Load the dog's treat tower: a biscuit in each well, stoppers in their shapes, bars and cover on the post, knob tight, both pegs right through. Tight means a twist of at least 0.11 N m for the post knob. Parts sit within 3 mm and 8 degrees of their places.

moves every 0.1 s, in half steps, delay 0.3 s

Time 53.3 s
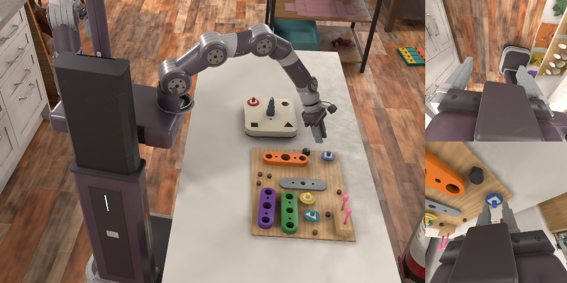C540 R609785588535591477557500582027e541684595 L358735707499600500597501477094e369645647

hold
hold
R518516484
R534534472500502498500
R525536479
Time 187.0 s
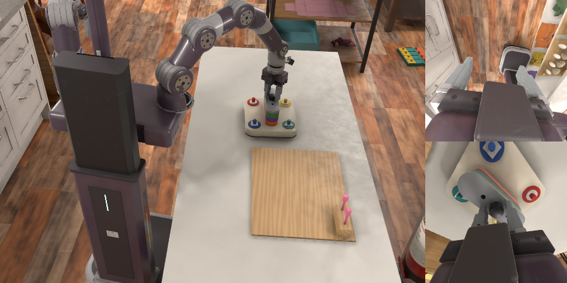C540 R564774647500600501422500563039e522669620 L358735707499600501597501477094e369646647

R500498500500412500500
R500498498500398500500
R498498498500396500500
R498498498500396500500
R498498498500396500500
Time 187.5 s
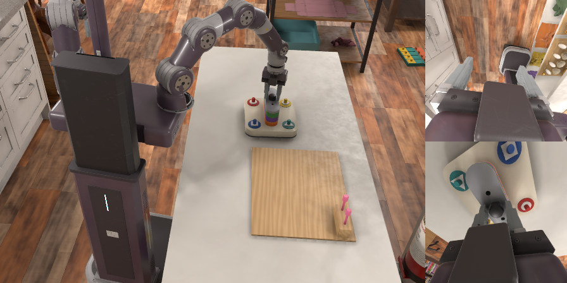C540 R564774647500600500402500522039e522669620 L358735707499600500597501477094e369646647

R498498498500396500500
R498498500500396500500
R498498500500396500500
R498498498500394500500
R500498498500394502500
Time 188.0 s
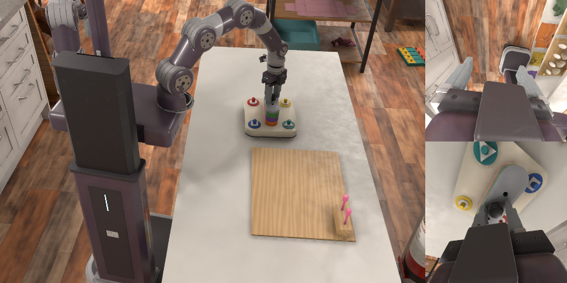C540 R564774647501600500437501423039e522669620 L358735707499600500597501477094e369646647

R500498498500396502500
R498498498500398500500
R498498498500396500500
R498498500500396500500
R498498500500396500500
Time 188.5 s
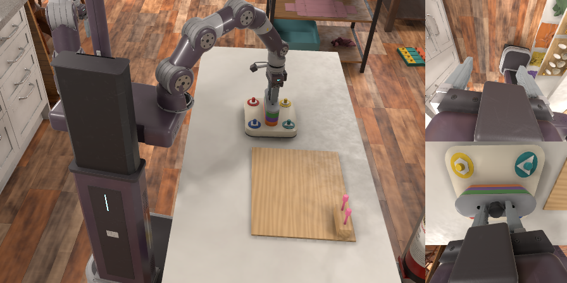C540 R564774647501600500532500405039e522669620 L358735707499600500597501477094e369646647

R498498498500396500500
R498498498500396500500
R498498498500396500500
R498496500500396500500
R500496500500396500500
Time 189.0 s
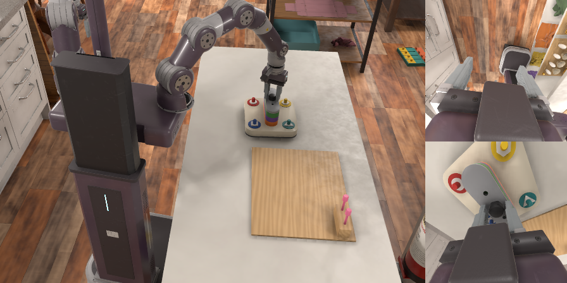C540 R564774647501600500597499477039e522669620 L358735707499600500597501477094e369646647

R500498498500394500500
R498500498500396500500
R498498498500396500500
R498498498500396500500
R498498498500406500500
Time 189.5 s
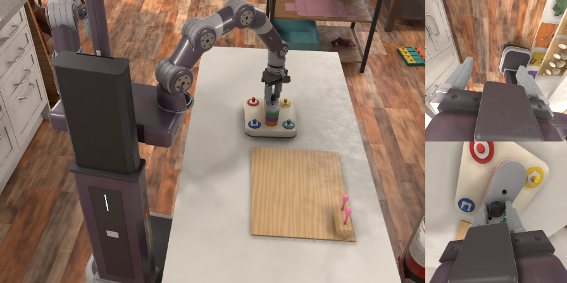C540 R564774647500600500578499562039e522669620 L358735707499600500597501477094e369646647

R498498498500446500500
R498498500500482500500
hold
R498498498502500498482
hold
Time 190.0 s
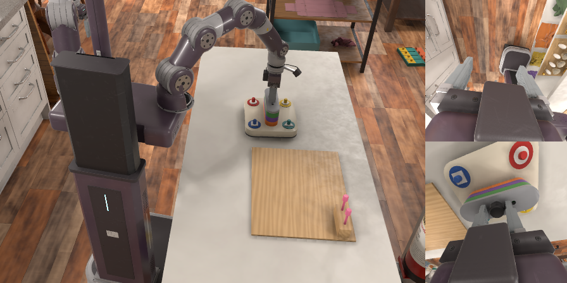C540 R564774647500600500515500599039e522669620 L358735707499600500597501477094e369646647

R498498498500502500500
hold
R498498498500510500500
R498498498500548500500
R498498498500586500500
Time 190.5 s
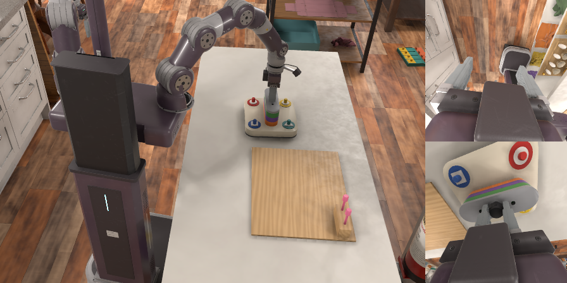C540 R564774647501600501515499599029e522669620 L358735707499600500597501477094e369646647

R499498496500600500500
R499498496500602500500
R499498496500604500500
R499498496500604500500
R499498496500602500500
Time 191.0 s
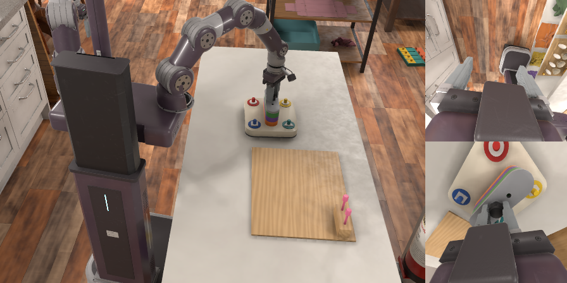C540 R564774647501600500571499570029e522669620 L358735708499600500597501477094e369646647

R499498496500604500500
R499498496500604500500
R499498496500604500500
R497498496500602500500
R497498496500602498500
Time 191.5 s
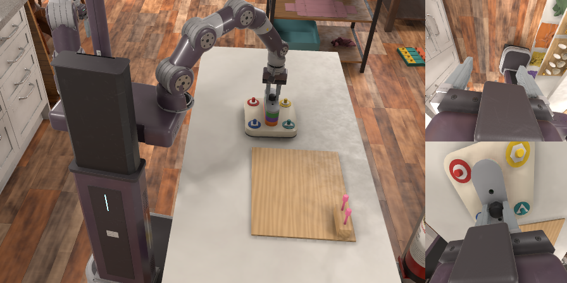C540 R564774647500600500595500468029e522669620 L358735708499600500597501477094e369646647

R497498496500604498500
R497498496500602500500
R497498496500604500500
R496498497500602500500
R496498497500602500500
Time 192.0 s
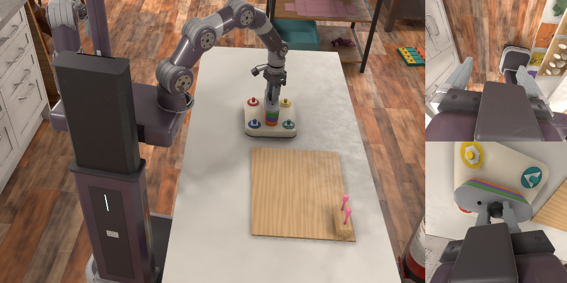C540 R564774647501600501526501403029e522669619 L358735708499600500597501477094e369646647

R496498497500602500500
R496498497500604500500
R496498497500604500500
R496498497500604500500
R496498497500602500500
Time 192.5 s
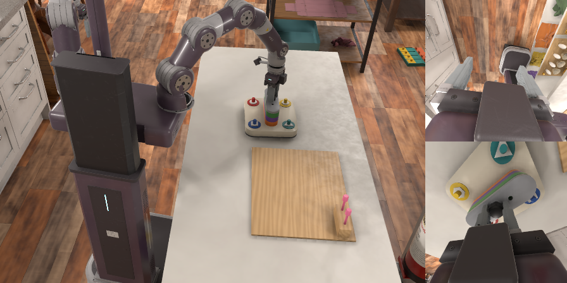C540 R564774647501600501433501426029e522669620 L358735707499600500597501477094e369646647

R498498498500602500500
R498498498500602500500
R498498498500604500500
R498498498500596500500
R498498498500566500500
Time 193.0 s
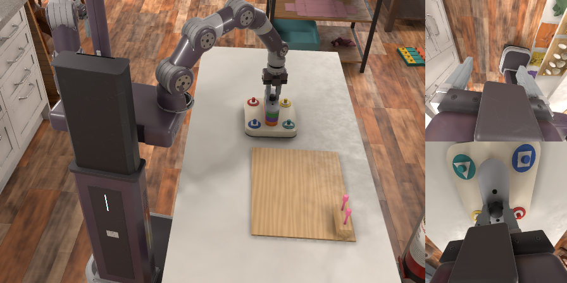C540 R564774647501600500400501506029e522669620 L358735707499600500597501477094e369646647

R498498498500534500500
R498498498500514500500
hold
hold
R498498498500500500510
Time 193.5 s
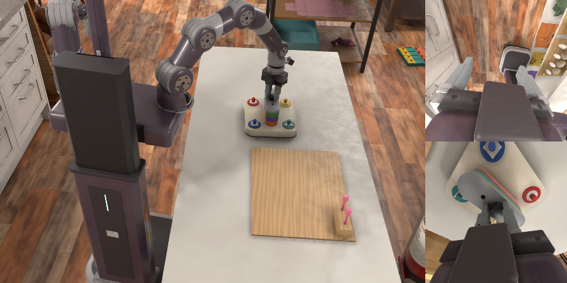C540 R564774647501600500422500563029e522669620 L358735707499600500597501477094e369646647

hold
hold
hold
R498498500500490500500
R498496500500456500500
R498496498500424500500
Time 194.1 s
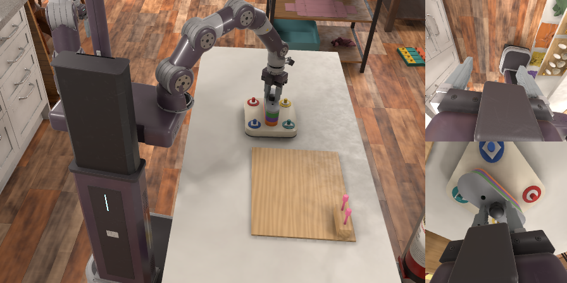C540 R564774647500600500423500564039e522669620 L358735707499600501597501477094e369646647

R498498498500412500500
R500498498500412500500
R500498500500410500500
R498498500500418500500
R498498498502452500500
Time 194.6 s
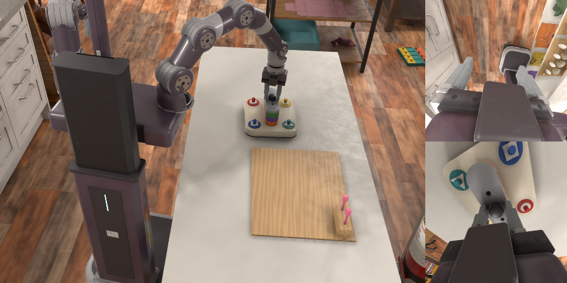C540 R564774647501600500401501512039e522669620 L358735707499600500597501477094e369646647

R498498498502484500500
R498498498500498500500
R498498498500500500482
hold
hold
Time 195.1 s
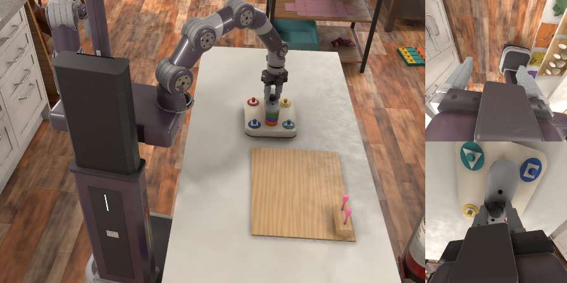C540 R564774647501600501407501464039e522669619 L358735707499600500597501477094e369646647

hold
R498498498500506500500
R498498498500522500500
R498498498500540500500
R498498498500546500500
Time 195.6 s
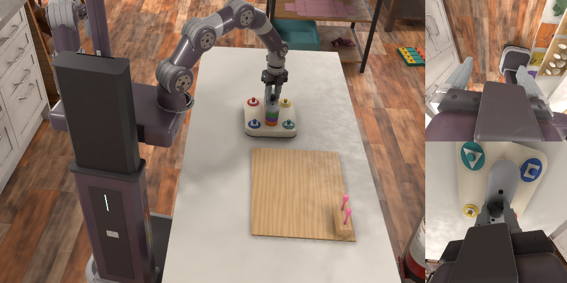C540 R564774647501600501406501465031e522669619 L358735707499600500597501477094e369646647

R498498498500542500500
R498498498500526500500
hold
hold
R498498498500500500510
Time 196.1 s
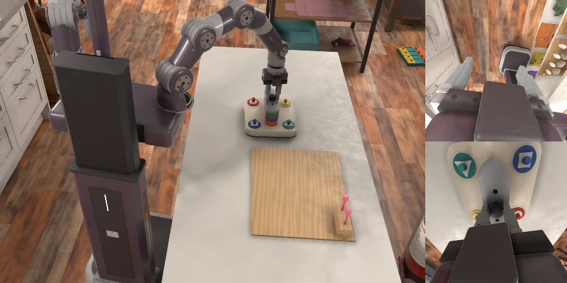C540 R564774647501600501400501496031e522669619 L358735707499600500597501477094e369646647

R498498498500500500508
hold
hold
R498492500
R499468496
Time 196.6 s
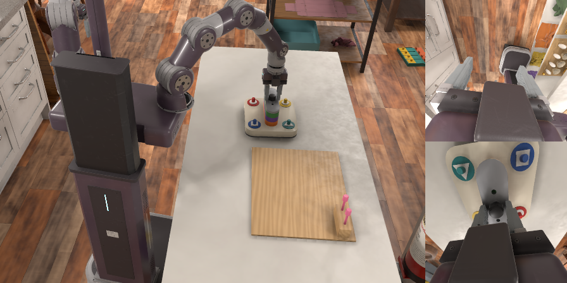C540 R564774647501600501400501499039e522669619 L358735707499600501597501477094e369646647

R504448482498498498500
R518460442496492497500
R531482405496486497497
R539494388495482495500
R540498384493480493500
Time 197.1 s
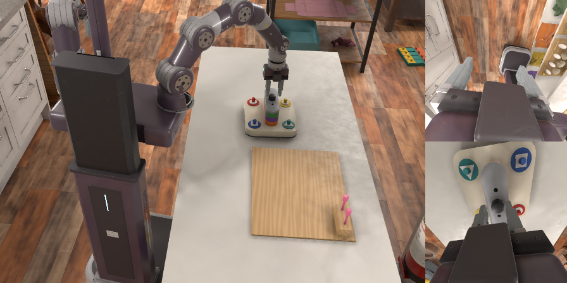C540 R565767644502600500400502498039e520665618 L358735708499600500597501477094e369646647

R538500382491480495500
R538500382491480495500
R540502384491478495500
R540500384491476493496
R540500382489476492500
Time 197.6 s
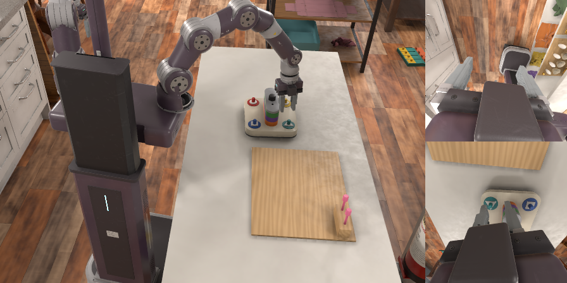C540 R577766610507600495403506478036e525662600 L358735707500600500597501477094e369646647

R538500382489478494497
R538500384489478494500
R540500382487476494500
R540500382487476494500
R540498382489478494500
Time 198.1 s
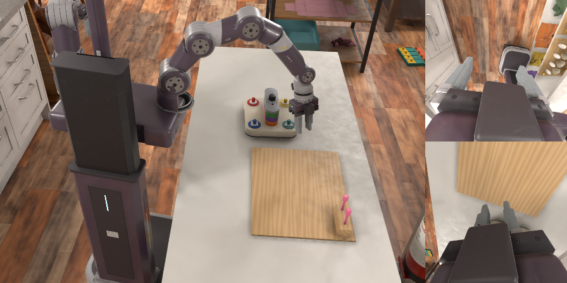C540 R588767578514598489410508457031e529664585 L358735707500600500597501477094e369646647

R540498384488478496500
R540498384486478496500
R540500382487480494500
R540500382488482496500
R538500384490484497500
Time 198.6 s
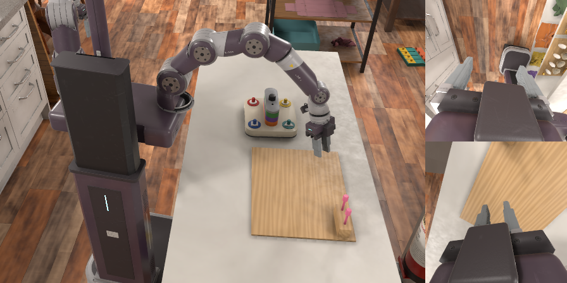C540 R599767547520596482422505438031e533671570 L358735707500600500597501477094e369646647

R534500394490486497500
R528498413492490497500
R520498438494494497500
R510498467
hold
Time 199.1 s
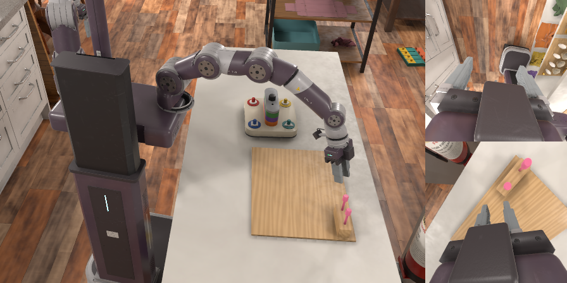C540 R609767517525594478431501428031e537685555 L358735707500600501597501477094e369646647

hold
hold
hold
hold
R500500502
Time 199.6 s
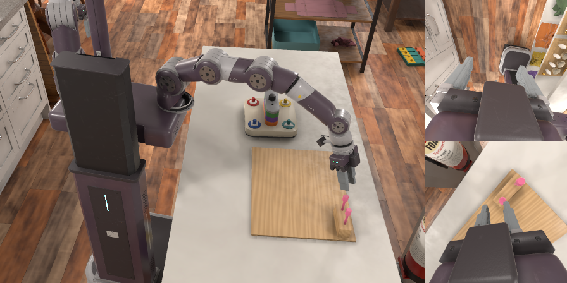C540 R610767513526594477432500427031e538688553 L358735707499600501597501477094e369646647

hold
hold
R499500496
R501516478500498500500
R501532460
R500540470
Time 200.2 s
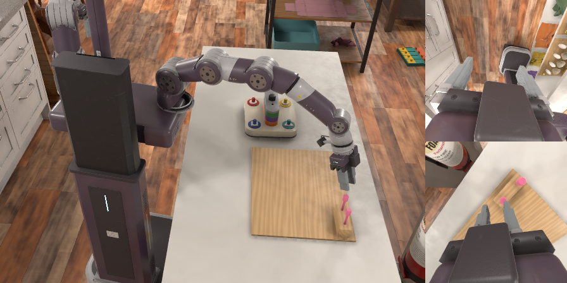C540 R611768513526594476432500427031e538688553 L358735707499600501597501477094e369646647

R500538488
R500520498
R498504502
hold
R498498500500500498478
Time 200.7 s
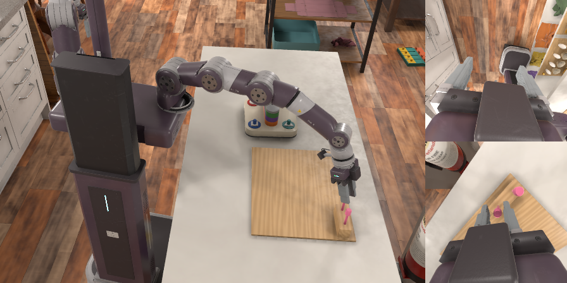C540 R611777507526594477433500426031e539699550 L358735707499600501597501477094e369646647

hold
R498498500500500500500
hold
hold
hold
R498470502
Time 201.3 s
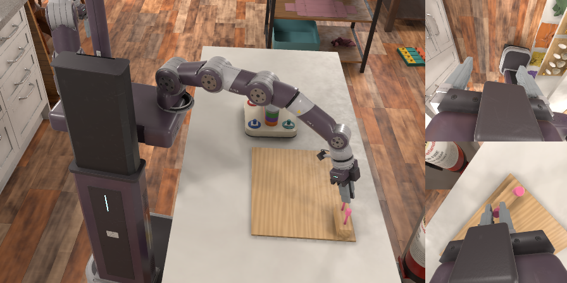C540 R611777507526594477433501426017e539698550 L358735707499600501597501477094e369646647

R498440502
R494416513
R488408531500502500500
R475430563500504502500
R463462594502504502500
R459480610502506502500
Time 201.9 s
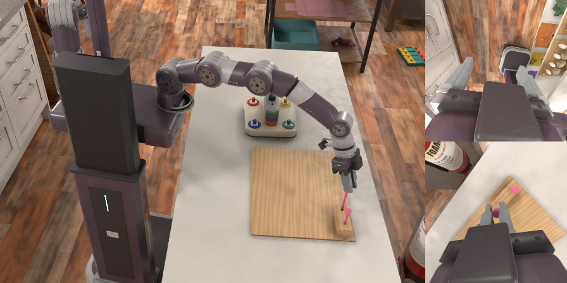C540 R611763509527593476433501426017e537690551 L358735707499600501597501477094e369646647

R457486611502506502500
R457488611502506502500
R457488611502506502500
R457488611502506502500
R457490611502506502500
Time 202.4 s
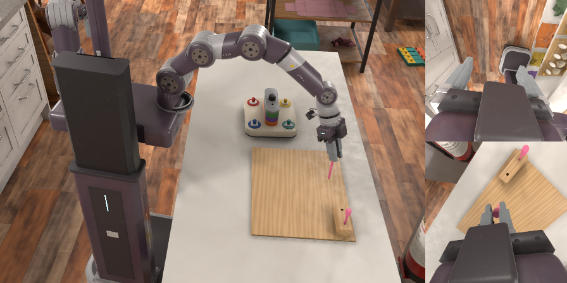C540 R601755536526593475429501430017e530668565 L358735707499600501597501477094e369646647

R457490611502506500500
R457488611502506500500
R457488611502506502500
R457488609502506502500
R459488610502506502500
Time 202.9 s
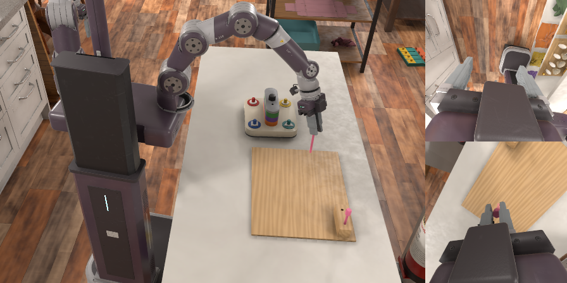C540 R589751570524593474425501434017e521656585 L358735707499600501597501477094e369646647

R459488610502506502500
R457488609502506500500
R457490609502506500500
R457490609502506502500
R459488610502506502500
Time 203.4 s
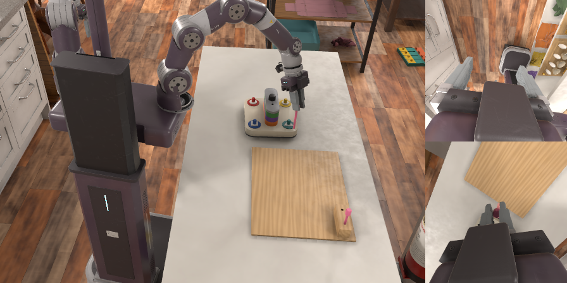C540 R579749597522594473421501438017e515653597 L358735707499600501597501477094e369646647

R459488610502506500500
R462492602502504500500
R470506577
R481520548502502502500
R491516521
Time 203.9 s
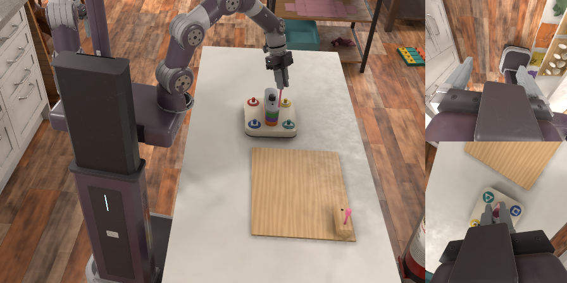C540 R567746630521594472418501443017e509653613 L358735708499600501597501477094e369646647

hold
R498500498
hold
hold
R498498500
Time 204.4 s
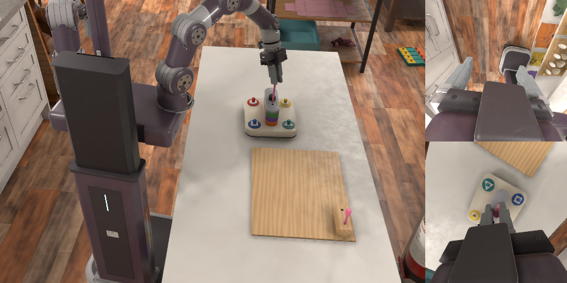C540 R565749636520594473417501443017e509656617 L358735707499600501597501477094e369646647

R498500500
R500504500
R500508500
R498510500
R498510500
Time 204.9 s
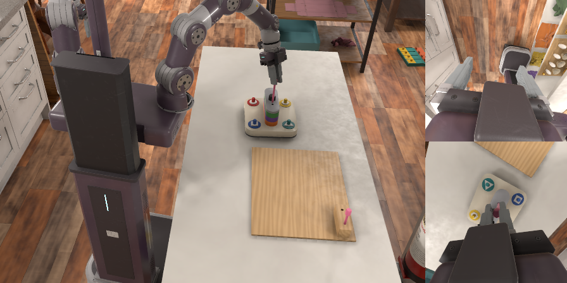C540 R565749636519594473418501443017e509656617 L358735707499600500597501477094e369646647

R498510500
R498508498
R500510498
R500510498
R498508498
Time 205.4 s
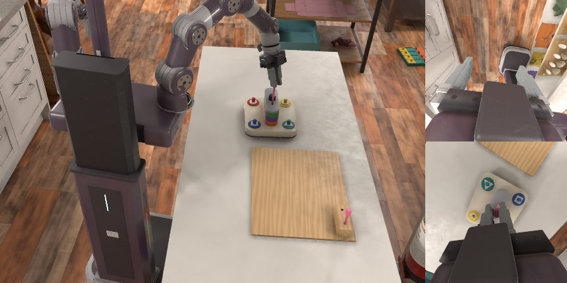C540 R565752637519594472417500444017e510658618 L358735707499600500597501477094e369646647

hold
hold
hold
R500498500
R500500500
R498510498502500498500
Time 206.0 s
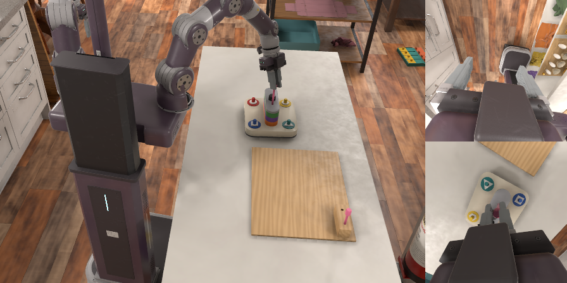C540 R565755636520594473417501443017e511659619 L358735707499600500597501477094e369646647

R499524496504500497500
R499534496
R498540498
R498542498e518520515 Le500502500
R498542498
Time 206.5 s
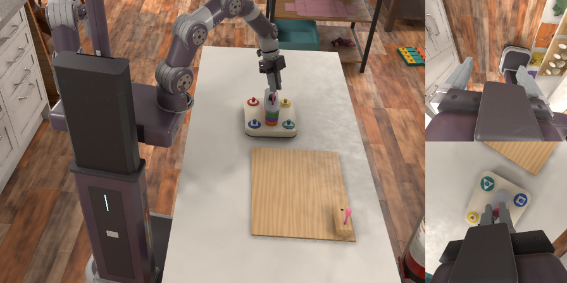C540 R565758636521594474417503444017e511660619 L358735707500600501597501477094e369646647

R498538498
R498530498
R498522498
R498516498
hold
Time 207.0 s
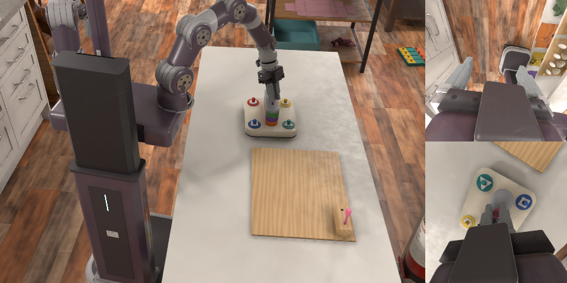C540 R565771636521594474417502444017e516667622 L358735707499600501597501477094e369646647

hold
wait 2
R500500500
R500500500500500500510
hold
hold
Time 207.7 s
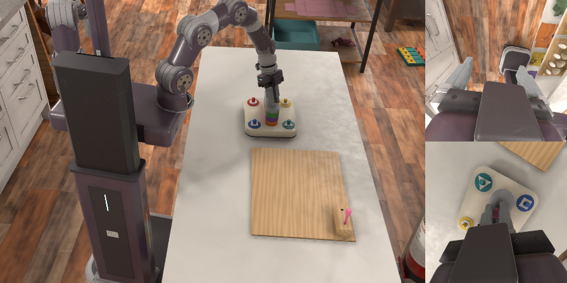C540 R565773636521594474417503444017e517668623 L358735707499600501597501477094e369646647

R498498498
R499482496
R501456490
R509452463500496500500
R523472422500492500500
